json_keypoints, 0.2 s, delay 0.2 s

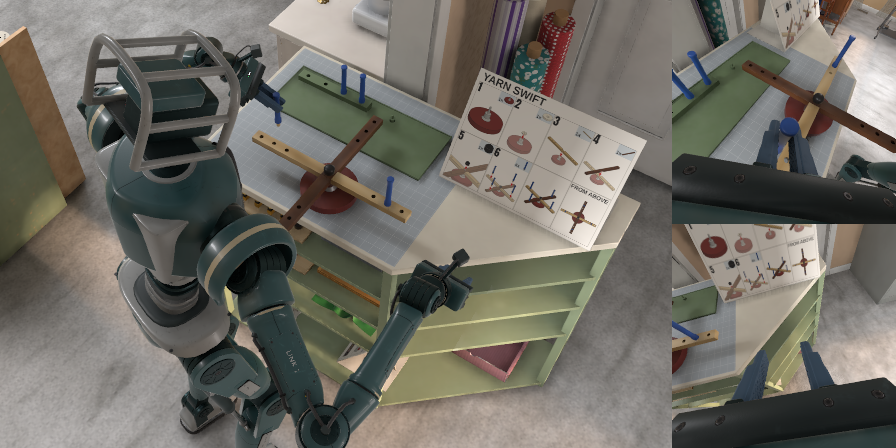R 422 -394 219, 74 20 -64, 27 -96 1, 42. L 429 247 194, 49 -59 -64, -78 -63 -2, 13. Base. Camera -309 -918 1598, 36 46 -81, 79 -61 1
{"right": {"points": [333.6, -418.6, 295.8, 413.8, -364.4, 218.6, 430.6, -423.9, 219.0]}, "left": {"points": [369.5, 318.0, 270.6, 415.7, 236.9, 193.3, 441.5, 257.8, 193.9]}, "base": [0.0, 0.0, 0.000]}

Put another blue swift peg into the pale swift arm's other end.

{"right": {"points": [333.7, -418.6, 295.6, 414.1, -364.3, 218.5, 430.9, -423.7, 219.0]}, "left": {"points": [351.1, 310.6, 240.7, 394.4, 227.7, 164.1, 418.2, 245.1, 164.4]}}
